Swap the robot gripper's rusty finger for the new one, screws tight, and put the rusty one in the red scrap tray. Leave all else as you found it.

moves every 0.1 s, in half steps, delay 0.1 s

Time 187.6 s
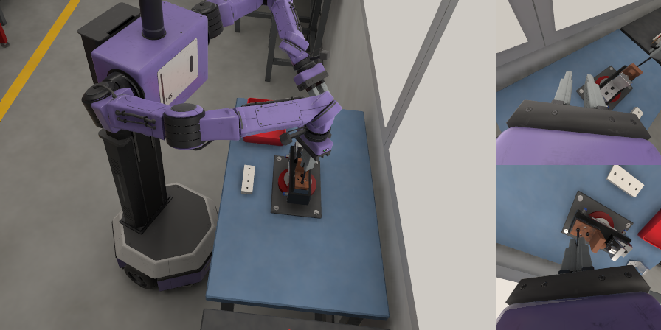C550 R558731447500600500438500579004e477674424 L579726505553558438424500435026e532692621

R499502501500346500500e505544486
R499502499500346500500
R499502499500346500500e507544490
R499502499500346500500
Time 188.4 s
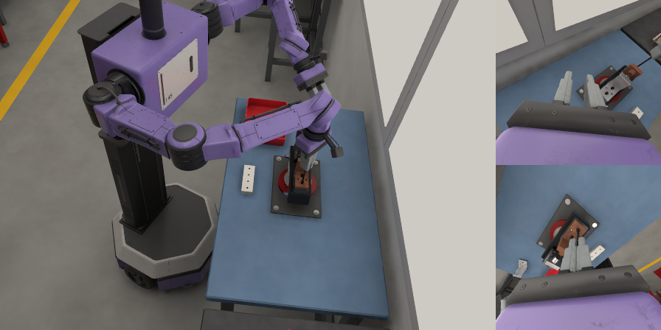C550 R557731447500600499437500422005e478687421 L579726505553558438424500435026e532692621

R500502497500344500500
R501502496500346500500e509546505
R501502496500346500500
R503502497501346499500e508544510
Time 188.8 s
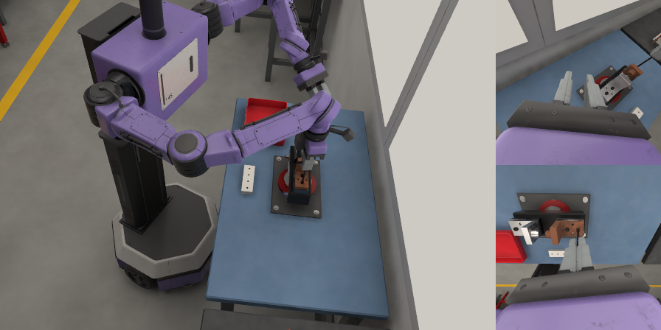C550 R557730446500600500522500403004e479693421 L579726505553558438424500435026e532692621

R501502499501354499500
R501502499500396500500
R501502499500444500500
hold
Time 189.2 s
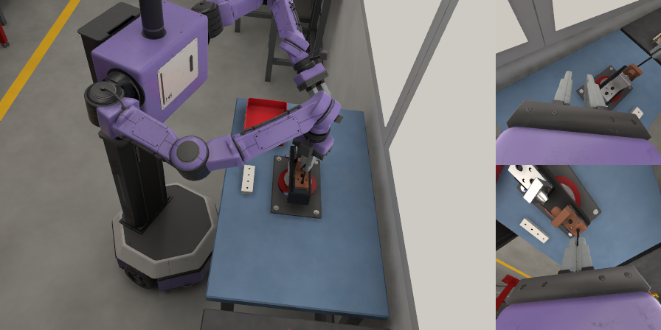C550 R557730446500600500583500444004e480699422 L579726505553558438424500435026e532692621

hold
hold
hold
R500494500500506500500e503500503
R500488500500518500500e501494501
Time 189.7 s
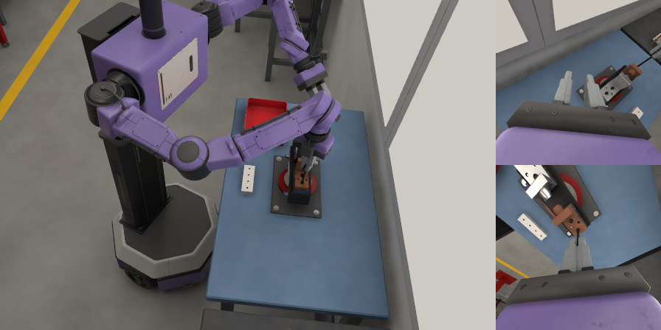C550 R557730446500600500585500448004e480699423 L579726505553558438424500435026e532692621

R500486500500560500500e498480496
R499490501500602500500e495468493
R497496500500634500500e489464488
R499498501500646500500
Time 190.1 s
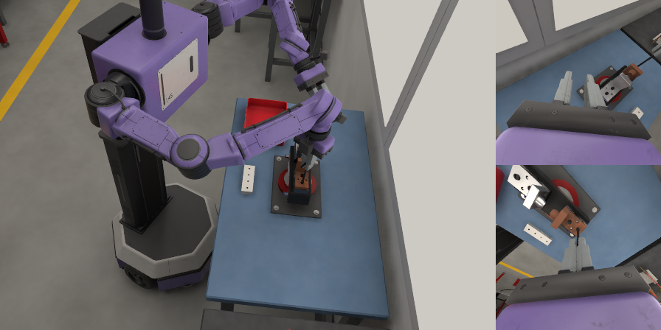C550 R558729446500600500567500426004e480697422 L579726505553558438424500435026e532692621

R500500500500650500500e491462492
R500500503500652500500
R499500501500652500500e494464497
R499500501499652499500
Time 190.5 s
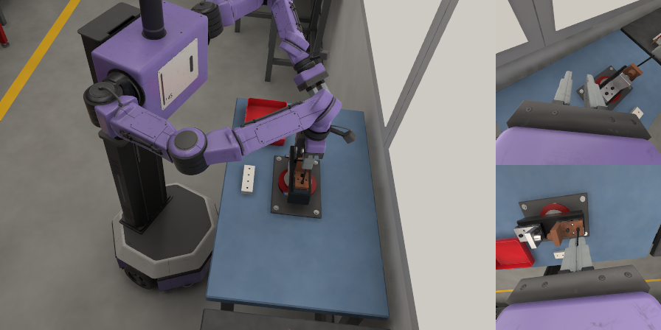C550 R557729447500600500487500401004e479690421 L579726505553558438424500435026e532692621

R500500503500652500500e493464502
R501498501500652500500
R501498501500652500500e496464507
R503498500500650500500
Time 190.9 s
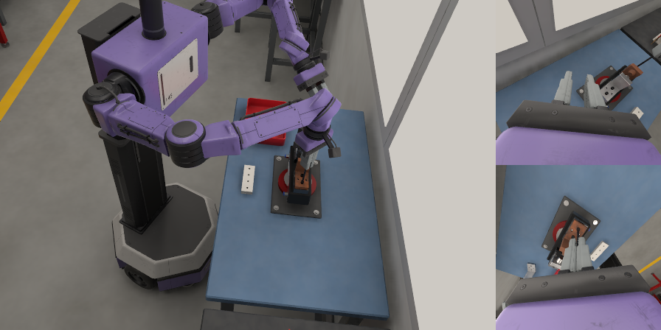C550 R557729447500600500415500448004e478684421 L579726505553558438424500435026e532692621

R503500500500650500500e496466510
R501500499500650500500
R501500499500652500500e496464513
R501500499500652500500
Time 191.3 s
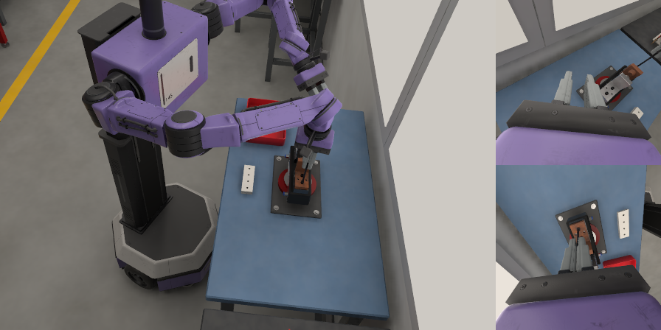C550 R558729447500600500406500533004e477677423 L579726505553558438424500435026e532692621

R501500499500652500500e497468516
R501500499500652500500
R501498499500652500500
R500498497500650500500e494464522
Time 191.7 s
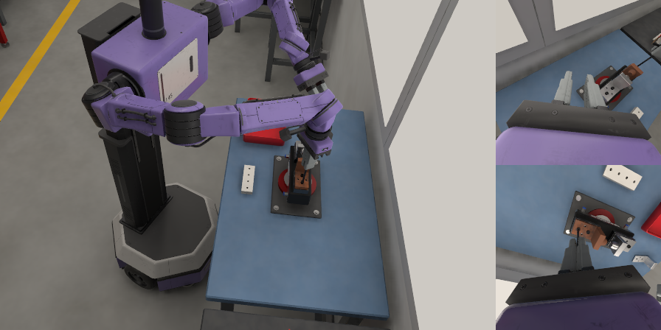C550 R558729447500600500467500594004e477671426 L579726505553558438424500435026e532692621

R500498497501650499500
R497500497501650499500e495468520
R497500497500652500500
R497502497500644500500e498472526
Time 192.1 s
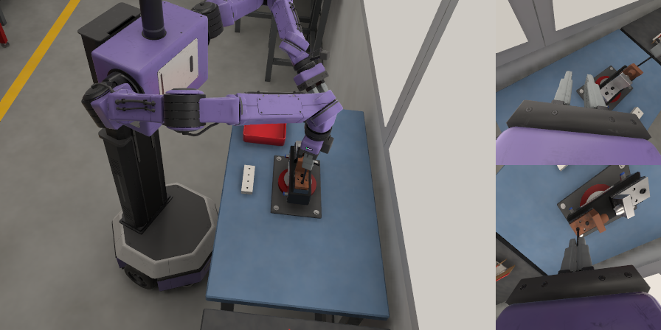C550 R558729446500600500552500585004e476665430 L579726505553558438424500435026e532692621

R499504499500602500500
R500510500500546500500
R500510500500468500500
R501506501500406500500
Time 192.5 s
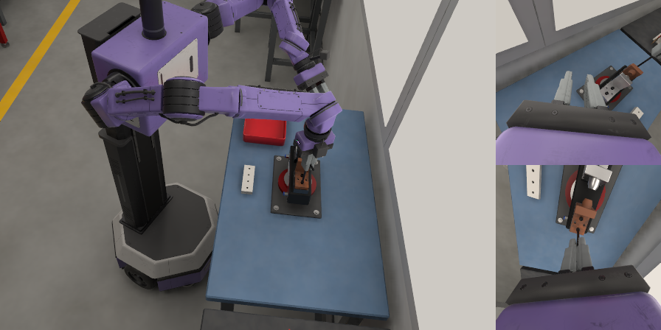C550 R558730446500600500593500536004e476661433 L579726505553558438424500435026e532692621

R501502501500366500500e503532470
R501502501500350500500
R501502501501346501500
R501502501503346500500e503540473
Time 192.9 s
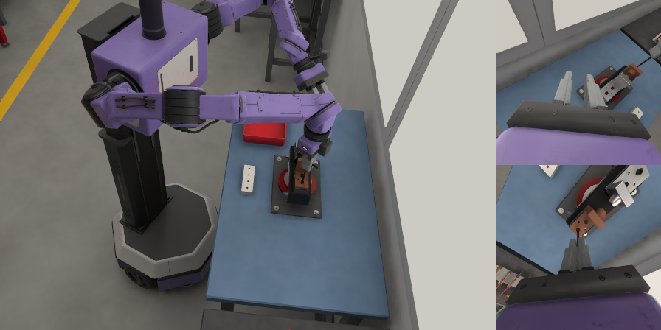C550 R558730446500600499554501584004e477665430 L579726505553558438424500435026e532692621

R500502500500346500500
R499502501501346499500e503542473
R499502501500344500500
R499502501500344500500
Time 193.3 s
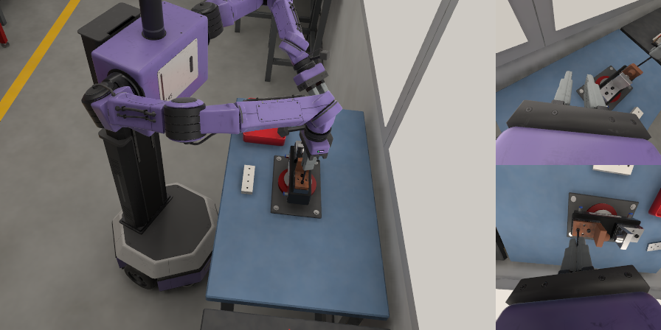C550 R558730447500600500468500595004e477671426 L579726505553558438424500435026e532692621

R499502501500344500500e505542483
R497502500500346500500
R499502499500346500500
R499502499503346500500e504544487
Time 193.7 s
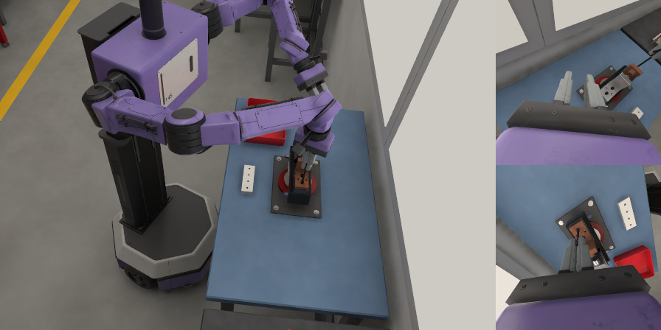C550 R558730447500600499406500533004e478678423 L579726505553558438424500435026e532692621

R499502499500346500500
R499502499500346500500e505548491
R500502497500344500500
R500502497501344499500
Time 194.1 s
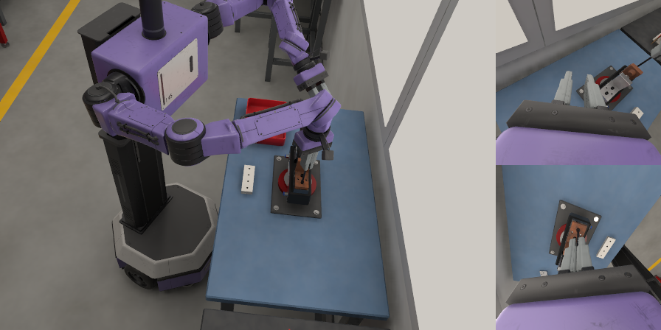C550 R557730447500600499415499447004e478684421 L579726505553558438424500435026e532692621

R500502497501346499500e504544496
R500502497501346499500
R501502496500346500500e507546504
R501502496500346500500
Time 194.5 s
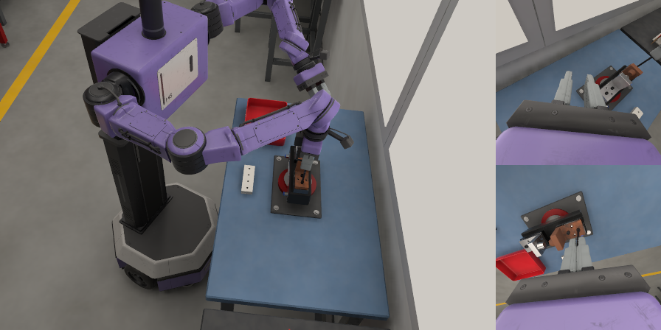C550 R557730447500600500489500401005e479691421 L578726505553558438424500435026e532692621

R503502497500346500500e508544510 Le500502500
R501502499500354500500
R501502499501394499500
R501502499501442499500
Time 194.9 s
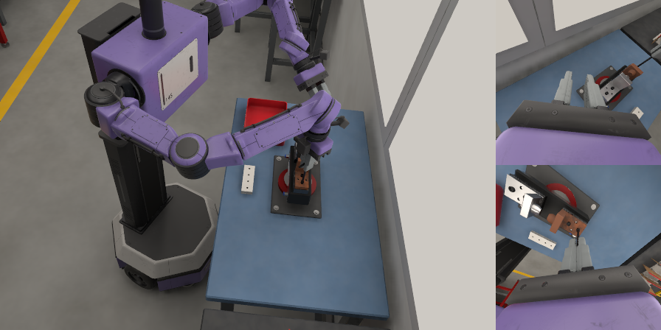C550 R557730446500600500570500428004e480697422 L579726505553558438424500435026e532692621

hold
hold
hold
hold
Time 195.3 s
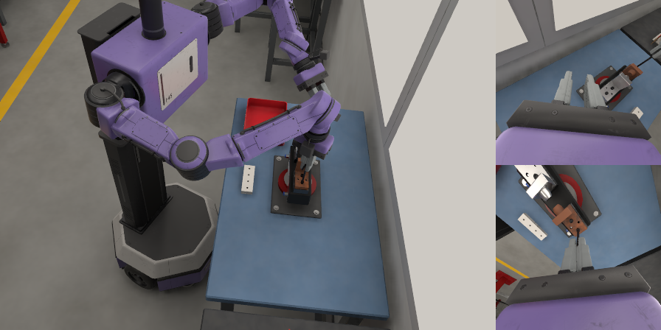C550 R557730446500600500586500448004e480699422 L579726505553558438424500435026e532692621

R500494500500506500500
R500488500500518500500
R500486500500560500500e497482497
R499490501500604500500e498472496
R499496501500636500500e494468492 Le500506500
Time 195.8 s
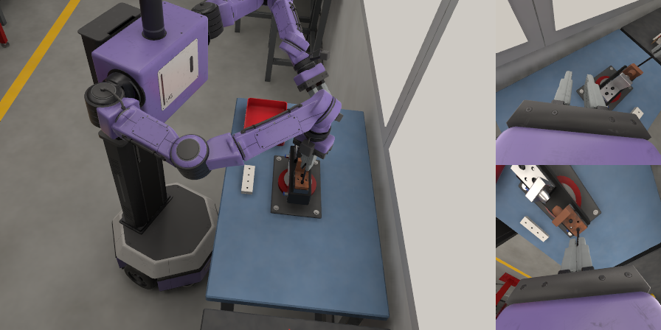C550 R558729446500600500579500439004e480697422 L579726505553558438424500435026e532692621

R499500501500646500500
R500500500500650500500e494462495
R500500500500650500500
R499500501500652500500e491460498
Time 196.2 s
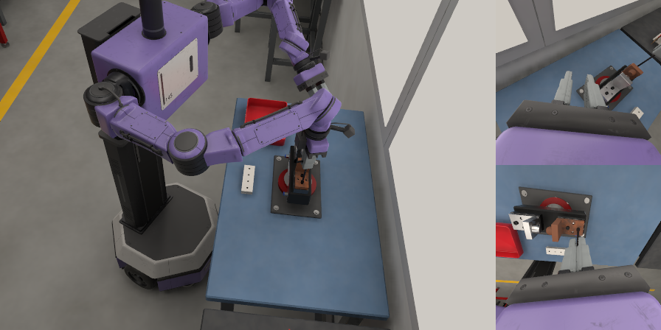C550 R557729446500600500509500400004e479691421 L579726505553558438424500435026e532693621

R499500501500652500500
R500498503500652500500e496464504
R501498501500652500500
R501500501500652500500
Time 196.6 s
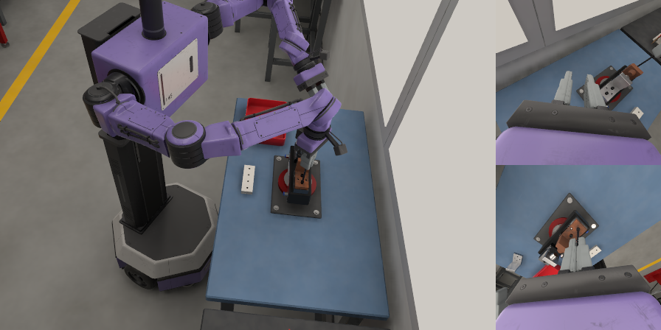C550 R557729447500600500428500430004e478684421 L579726505553558438424500435026e532693621

R503500500500652500500e496462510
R503500500500650500500
R501500499500650500500e498468511
R501500499500650500500
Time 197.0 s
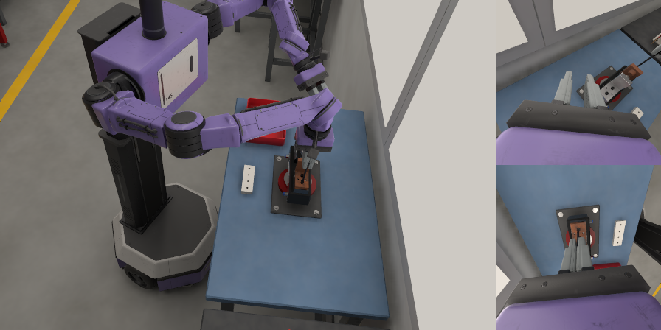C550 R558729447500600500401500512004e478678423 L579726505553558438424500435026e532693621

R501498499500652500500
R500498500500652500500e497464519
R500498500500652500500
R500500500500650500500
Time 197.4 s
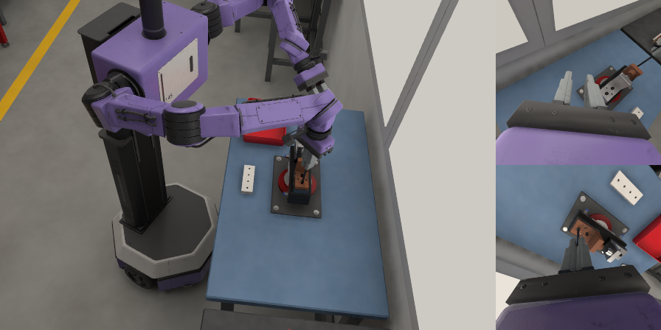C550 R558729447500600500447500585004e477671426 L579726505553558438424500435026e532693621

R500500497501650499500e497468519
R500500497501652499500
R498500496500652500500
R500500497500652500500e499468528
